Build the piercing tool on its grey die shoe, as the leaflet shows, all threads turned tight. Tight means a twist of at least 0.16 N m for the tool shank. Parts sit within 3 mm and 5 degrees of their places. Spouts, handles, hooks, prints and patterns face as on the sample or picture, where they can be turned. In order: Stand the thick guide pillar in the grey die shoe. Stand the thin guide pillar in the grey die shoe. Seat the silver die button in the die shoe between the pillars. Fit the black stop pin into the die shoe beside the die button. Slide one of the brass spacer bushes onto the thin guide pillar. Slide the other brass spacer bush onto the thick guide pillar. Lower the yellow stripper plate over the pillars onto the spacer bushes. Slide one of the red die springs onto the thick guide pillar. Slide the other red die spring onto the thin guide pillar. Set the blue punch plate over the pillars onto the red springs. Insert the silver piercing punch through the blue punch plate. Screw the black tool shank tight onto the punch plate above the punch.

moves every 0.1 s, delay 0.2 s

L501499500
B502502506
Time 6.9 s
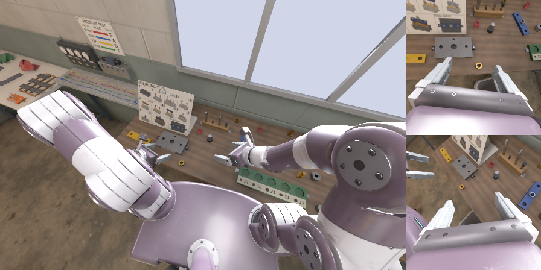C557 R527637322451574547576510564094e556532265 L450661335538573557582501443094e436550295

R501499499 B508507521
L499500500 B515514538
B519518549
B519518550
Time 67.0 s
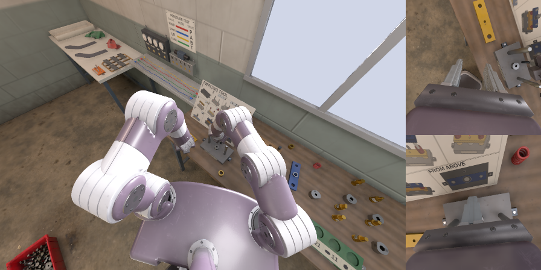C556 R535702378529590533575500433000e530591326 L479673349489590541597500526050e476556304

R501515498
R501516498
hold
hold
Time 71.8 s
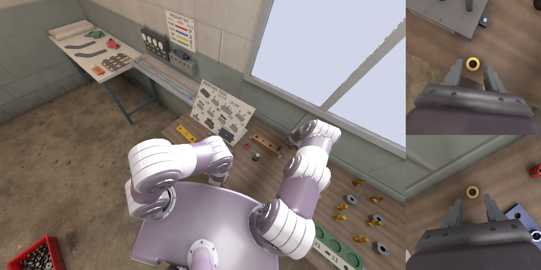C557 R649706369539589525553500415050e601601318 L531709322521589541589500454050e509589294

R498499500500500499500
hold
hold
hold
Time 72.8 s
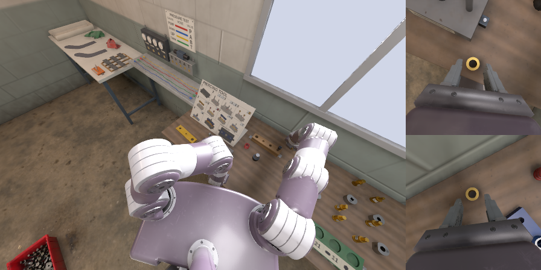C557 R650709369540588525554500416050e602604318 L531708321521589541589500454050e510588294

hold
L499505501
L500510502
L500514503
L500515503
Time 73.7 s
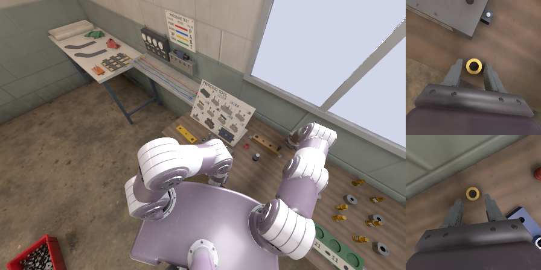C557 R650708369540588525554500416050e602604318 L531715323520589540589500455050e511595295

hold
L499499500500500500469
hold
hold
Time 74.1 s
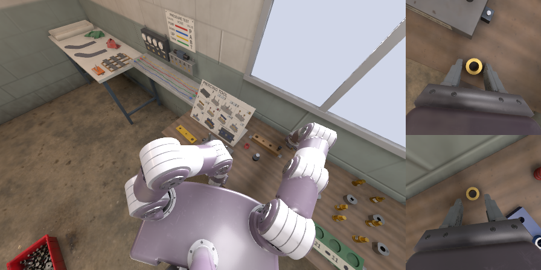C557 R650708369540588525554500416050e602604318 L531716323521589541589500454050e511596295

hold
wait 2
L499494499
L499487499
L499475500
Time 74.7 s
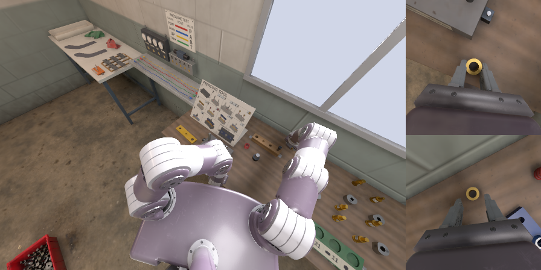C557 R650708369540588525554500416050e602604318 L531716323520589541589500454033e511596295

L500463502
L501456507500499500500
L502454512500497500500
L504457519500495500500
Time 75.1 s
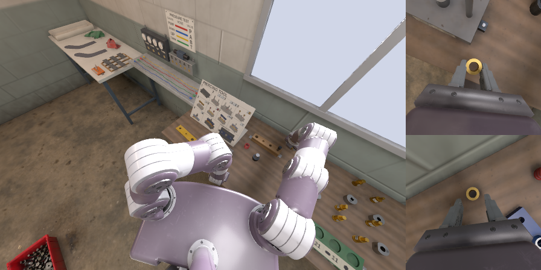C557 R650708369540588525554500416050e602604318 L532704324521589540589500454033e509586295

L506462527500495500500
L508470535501494500500
L509477541501492500500
L509483543500493500500
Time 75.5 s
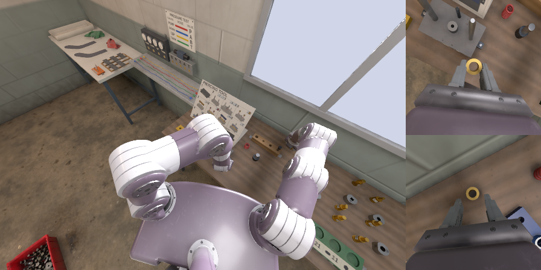C557 R650708369540588525554500416050e602604318 L534686334519589541592499460033e505570297

L509487541501494500500
L506496529501495500500
L504502517
L501502507
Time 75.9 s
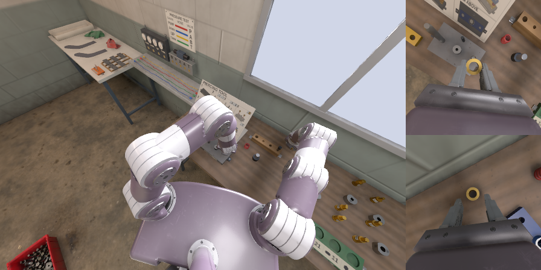C557 R650708369540588525554500416050e602604318 L538680351514589543595500470033e507565307

hold
hold
L499499499
L499500500
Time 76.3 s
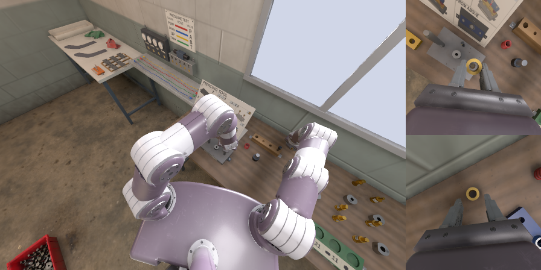C557 R650708369540588525554500416050e602604318 L539681355513589543596500471033e508567310

L499504500
L499509499501500500500
L498512498
L499515499
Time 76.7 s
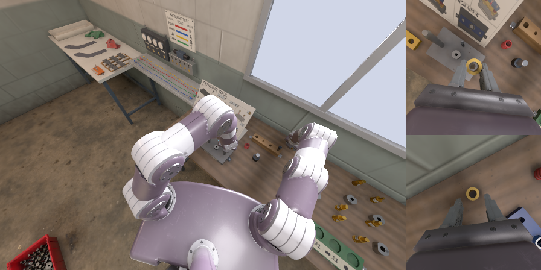C557 R650708369540588525554500416050e602604318 L539682355513589544596500471033e509567311

L499522499500500500500
L499528499
L499534499
L499537499
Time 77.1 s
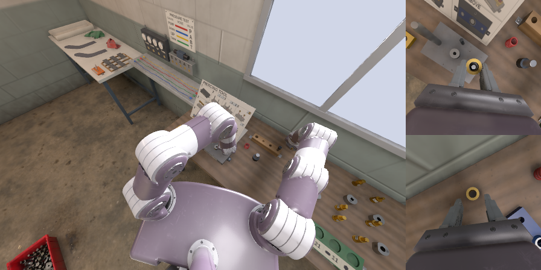C557 R650708369540588525554500416050e602604318 L539692355513589544596501471033e510575312

L498532498
L498524498
L499515499
L499508499
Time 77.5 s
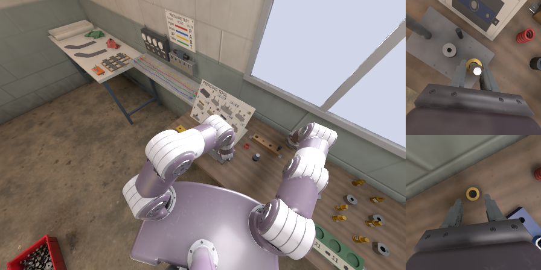C557 R650708369540588525554500416050e602604318 L539705355513589544596501471033e512589313

L499503499
hold
hold
R501504500 L498500499500500500512
R504509502
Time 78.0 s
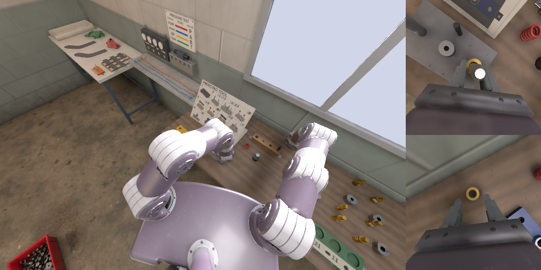C557 R650708369540588525554500416050e602604318 L540710355513589544596500471033e513594314

R507514504
R508515505 L499498500
R504512503
R501506501501500500500
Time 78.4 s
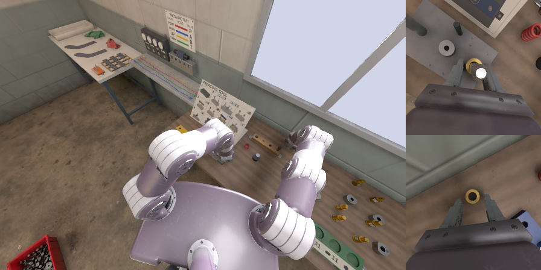C557 R652712371540588525554500416050e602610317 L539710355513589544596500471045e513594314

R499502500
hold
hold
R499498499500499500469
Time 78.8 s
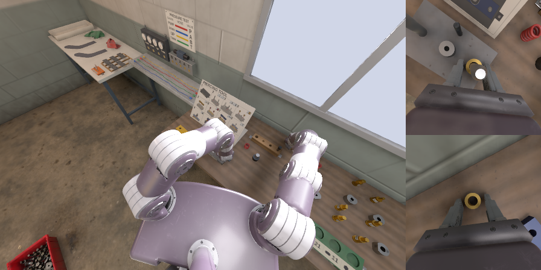C557 R654717371539588525554500416050e602616317 L539710355513589544596500471045e512594314

hold
hold
hold
hold
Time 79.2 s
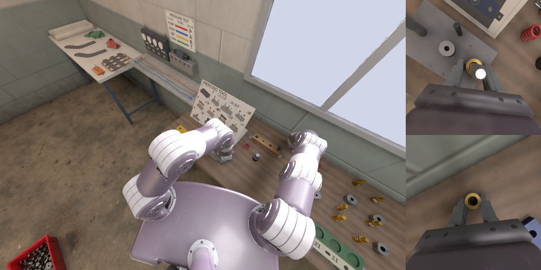C557 R654717372539588526555500416033e602616317 L539710355513589544596501471045e513594314

hold
R498494498 L499491499
R497487498 L499480499
R492473499 L499465499
R484462499 L498454499
R471460500500498500500 L498449499
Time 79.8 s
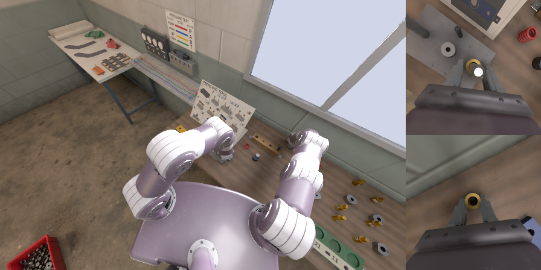C557 R653715371539588526555500416033e602613317 L539706355513589544596500471045e512590313

R460466500500495500500 L495451499500499500504
R453473500499494500500 L479461498499496500500
R450479500499493500500 L460475497499492501506
R448483500500493500500 L449486497499490501500
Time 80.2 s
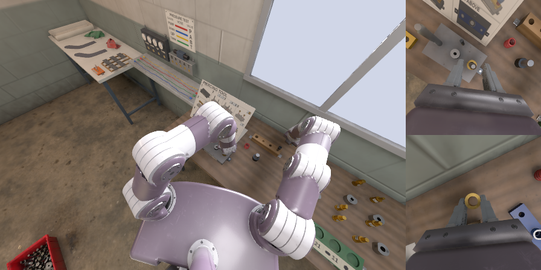C557 R643699372538588528558501418033e598594319 L539685355513589544596500471047e508571310

R446486500500492500500 L444492496499488500504
R446489500500491500500e484490502 L443495495499486500500e474490501
R446490501500491501500 L443495495499485501504
R446492501500491501500 L444495496499485501500
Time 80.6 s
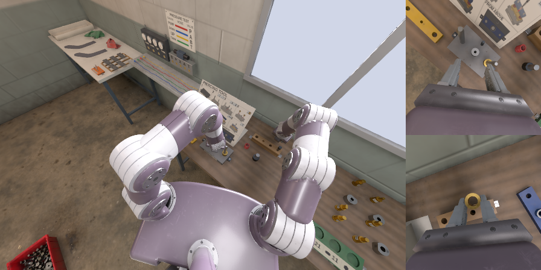C557 R621692373536588531566500425033e586582320 L519677353507589544599500485057e497562308

R446493501500491500500e468493496 L443496496499483501500e485496501
R446492502500490500500 L443495495500482501500
R445493502500489500500 L442495495500482500500
R446493501500490500500 L445495494499482500500
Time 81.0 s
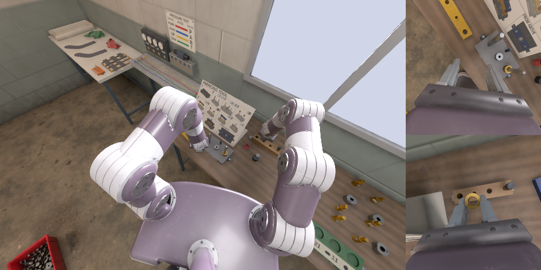C557 R598688374531588536576500435033e573576320 L495675352497590543600500508061e486558308

R447493501500490501500 L450496494499482501500
R447493502500489501500 L462497496500485501500
R447493502500488500500 L475498498500490501500
R447493502500488500500 L487499498500495501500
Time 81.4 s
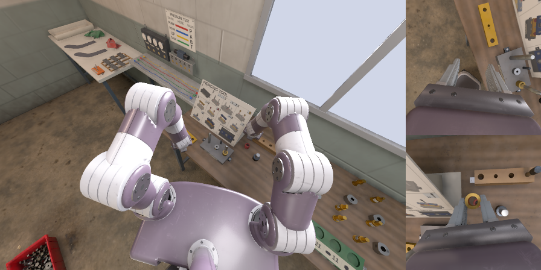C557 R575685374525588540585500447033e560573319 L472673351486591540594499534061e474554308

R447492502500489501500
R447492502500489501500
R447493501500489500500
R447493501500489500500
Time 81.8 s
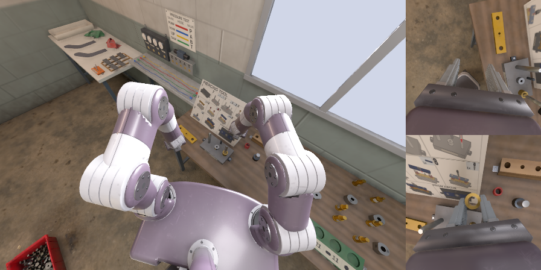C557 R552682375518588544593500463033e547570317 L465673350482591539591500542061e471554308

R447493501500490501500 L500499499
R448494502500490501500
R452497501500491500500
R465502501500493500500
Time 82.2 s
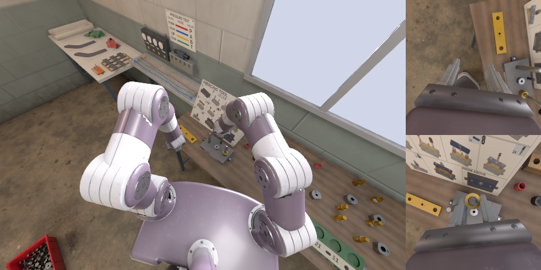C557 R529679376511588546598500478033e534568316 L465673350482590539591500542061e471554308

R479506500500496501500
R492505499
hold
R501499499
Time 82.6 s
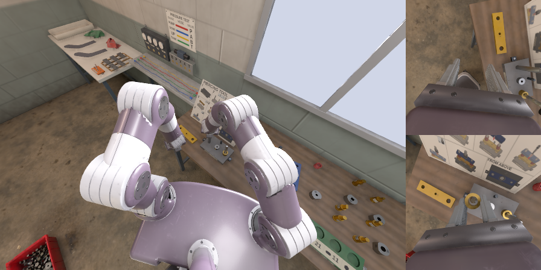C557 R513680376506589546599499488033e526571316 L465673350482590539591500542061e472554308

hold
hold
hold
hold
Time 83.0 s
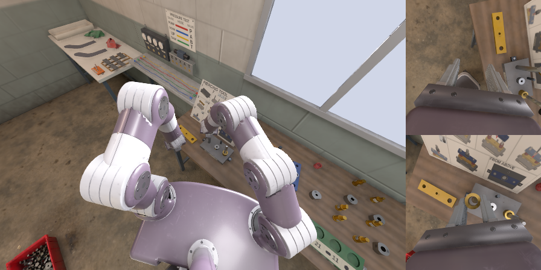C557 R512681376505588546599500488033e526571316 L465673350482590539591500542061e471554308

R502499498
R503499498 L502499498
R503499498501500500500
hold
L501499499
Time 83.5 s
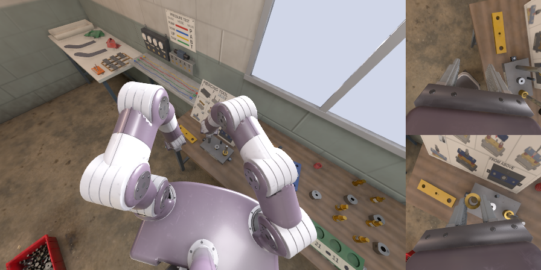C557 R513681376505588546599500488033e526571316 L465673350482590539591500542061e472554308

R500499499
R500500500
R501504501
R501509501
